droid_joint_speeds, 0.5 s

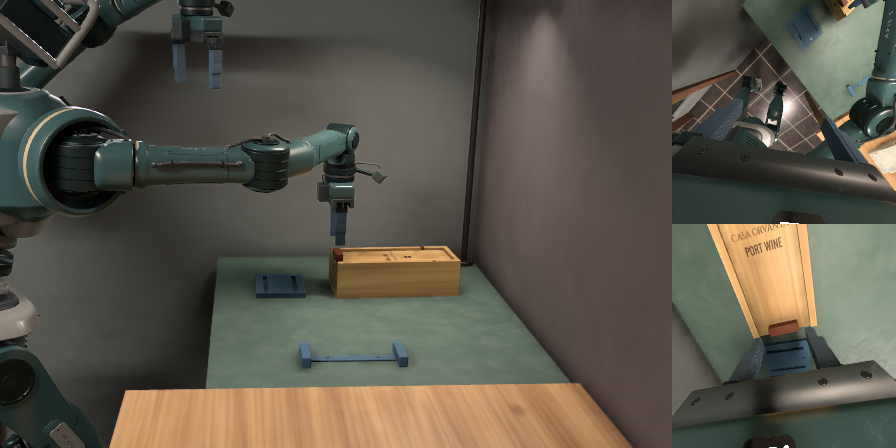R joints 87 28 -86 53 -94 91 58, 614 -251 965, 0 0 -100, -54 -84 0, 58. L joints 134 -12 -83 54 128 -110 76, 348 -122 1295, 0 0 -100, 0 -100 0, 110. Torso joints 405. Base. Camera -587 -1551 1486, 65 71 -27, 74 -67 3

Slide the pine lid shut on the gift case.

[0.14, 0.05, 0.04, 0.18, 0.05, 0.17, 0.13, 0.47, 0.00, 0.00, 0.00, 0.00, 0.00, 0.00, 0.00, 0.00, 0.000, 0.000, 0.000, 0.000]
